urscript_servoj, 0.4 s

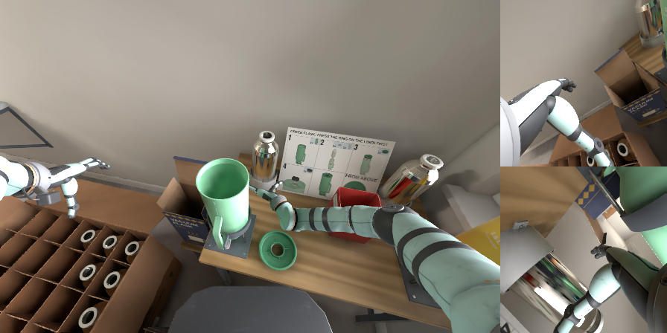R joints 52 29 -95 72 -56 -59 71, 561 -58 141, 100 -9 -1, 9 100 -1, 81, tips 13 -31 89, 18 110 89, 3 111 91. L joints -27 89 29 132 87 -69 60, 358 393 354, 0 0 -100, -100 0 0, 81, tips 13 31 89, 18 -110 90, 3 -111 91. Torso joints 309. Base. Head 0 45. Camera 105 2 736, 66 0 -75, 0 -100 0
servoj([0.9106, 0.5041, -1.6646, 1.2480, -0.9701, -1.0218, 1.2324]) # right
rq_move(0) # right
set_thumb([0.013, -0.031, 0.089]) # right
set_index([0.018, 0.110, 0.089]) # right
set_middle([0.003, 0.111, 0.091]) # right
servoj([-0.4683, 1.5529, 0.5040, 2.3088, 1.5149, -1.2127, 1.0476]) # left
rq_move(0) # left
set_thumb([0.013, 0.031, 0.089]) # left
set_index([0.018, -0.110, 0.090]) # left
set_middle([0.003, -0.111, 0.091]) # left
set_torso([0.309])
set_base([0.000, 0.000, 0.0000])
set_head([0.0014, 0.7863])

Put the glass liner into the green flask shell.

servoj([0.9172, 0.4960, -1.6648, 1.2202, -0.9818, -1.0099, 1.2533]) # right
servoj([-0.4679, 1.5533, 0.5030, 2.3083, 1.5147, -1.2121, 1.0475]) # left
set_base([0.000, 0.000, -0.0002])
